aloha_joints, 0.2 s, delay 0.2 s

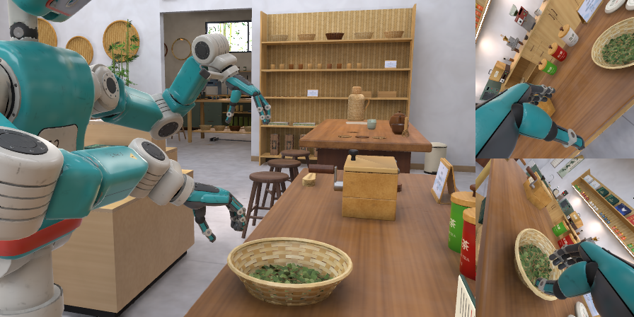R joints 74 33 -94 122 16 -52 67, 331 48 898, 25 24 -94, 68 65 35, 28, tips 10 12 82, 13 50 83, 3 49 83, -8 50 81, -18 51 72. L joints 17 69 29 120 75 -101 19, 296 309 1040, 0 0 -100, -100 0 0, 63, tips 10 8 81, 14 -69 82, 3 -70 83, -8 -70 80, -19 -69 68. Torso joints 345. Camera 532 -556 1111, -28 95 -16, 96 28 0
[0.304, 1.206, 0.500, 2.095, 1.301, -1.769, 0.332, 1.00, 0.010, 0.008, 0.081, 0.014, -0.069, 0.082, 0.003, -0.070, 0.083, -0.008, -0.070, 0.080, -0.019, -0.069, 0.068, 1.295, 0.572, -1.644, 2.123, 0.282, -0.906, 1.161, 0.45, 0.010, 0.012, 0.082, 0.013, 0.050, 0.083, 0.003, 0.049, 0.083, -0.008, 0.050, 0.081, -0.018, 0.051, 0.072, 0.345]

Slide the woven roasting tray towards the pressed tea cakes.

[0.308, 1.209, 0.498, 2.093, 1.304, -1.768, 0.333, 1.00, 0.010, 0.008, 0.081, 0.014, -0.069, 0.082, 0.003, -0.070, 0.083, -0.008, -0.070, 0.080, -0.019, -0.069, 0.068, 1.453, 0.607, -1.579, 2.259, 0.485, -1.012, 1.147, 0.45, 0.010, 0.012, 0.082, 0.013, 0.050, 0.083, 0.002, 0.049, 0.082, -0.008, 0.051, 0.081, -0.018, 0.051, 0.073, 0.344]
